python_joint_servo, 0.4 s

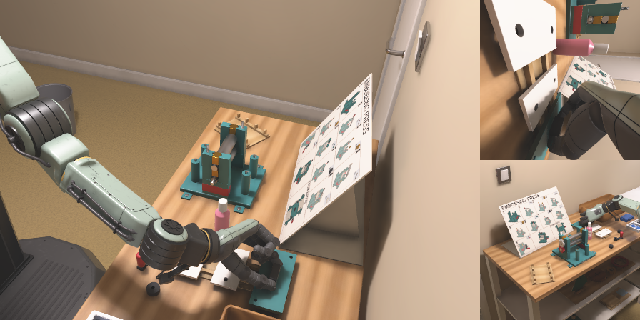R joints 19 43 37 64 -62 -153, 856 -81 39, 82 2 -58, -2 100 0, 22, tips 20 26 148, 20 83 150, 8 52 87, -13 48 77. Torso joints 634. Camera 938 -666 774, -22 76 -61, 95 31 5
arm.servo_j([0.333, 0.759, 0.648, 1.116, -1.080, -2.672])
arm.gripper.move(0.022)
arm.move_thumb(0.020, 0.026, 0.148)
arm.move_index(0.020, 0.083, 0.150)
arm.move_middle(0.008, 0.052, 0.087)
arm.move_ring(-0.013, 0.048, 0.077)
torso.move(0.634)

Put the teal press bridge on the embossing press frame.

arm.servo_j([0.333, 0.750, 0.680, 1.105, -1.090, -2.648])
arm.gripper.move(0.007)
arm.move_thumb(0.022, 0.052, 0.142)
arm.move_index(0.024, 0.058, 0.143)
arm.move_middle(0.008, 0.052, 0.080)
arm.move_ring(-0.013, 0.048, 0.072)
